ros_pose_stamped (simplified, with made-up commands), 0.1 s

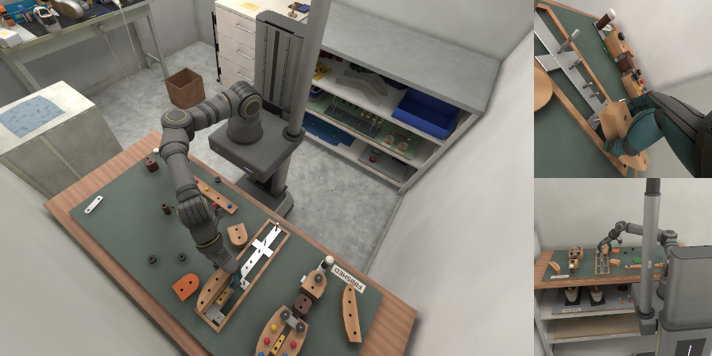R 531 321 65, 25 3 -97, 1 100 3, 45, tips 13 10 104, 17 68 106, 4 68 106. Base. Camera 629 472 773, -49 -29 -82, -59 80 7
pose: {position: {x: 0.5307, y: 0.3210, z: 0.0650}, orientation: {x: 0.008, y: 0.992, z: 0.014, w: 0.126}}
gripper: {position: 0.0454}
thumb: {thumb_x: 0.0126, thumb_y: 0.0099, thumb_z: 0.1043}
index: {index_x: 0.0174, index_y: 0.0678, index_z: 0.1056}
middle: {middle_x: 0.0036, middle_y: 0.0679, middle_z: 0.1058}
base: {forward: 0.0000, left: 0.0000, turn_left: 0.000}

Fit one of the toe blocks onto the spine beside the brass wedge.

pose: {position: {x: 0.5311, y: 0.3201, z: 0.0664}, orientation: {x: 0.009, y: 0.995, z: 0.021, w: 0.102}}
gripper: {position: 0.0458}
thumb: {thumb_x: 0.0128, thumb_y: 0.0100, thumb_z: 0.1043}
index: {index_x: 0.0173, index_y: 0.0681, index_z: 0.1056}
middle: {middle_x: 0.0037, middle_y: 0.0671, middle_z: 0.1058}
base: {forward: -0.0001, left: -0.0002, turn_left: 0.000}
